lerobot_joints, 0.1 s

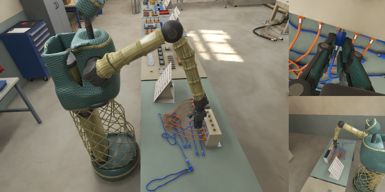R joints 122 4 -13 102 30 -19 -33, 728 -369 113, 7 -1 -100, -9 -100 0, 15. Torso joints 834. Base. Camera 307 -1196 1141, 4 76 -65, 99 -10 -5
{"j1.pos": 122.0, "j2.pos": 3.8, "j3.pos": -13.0, "j4.pos": 102.2, "j5.pos": 29.9, "j6.pos": -18.7, "j7.pos": -33.0, "grip.pos": 13, "t1.pos": 833.8, "forward.pos": 0.0, "left.pos": 0.0, "turn_left.pos": 0.0}

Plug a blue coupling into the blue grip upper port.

{"j1.pos": 121.8, "j2.pos": 3.7, "j3.pos": -13.1, "j4.pos": 101.4, "j5.pos": 29.7, "j6.pos": -19.2, "j7.pos": -33.0, "grip.pos": 0, "t1.pos": 833.8, "forward.pos": 0.0, "left.pos": 0.1, "turn_left.pos": 0.0}
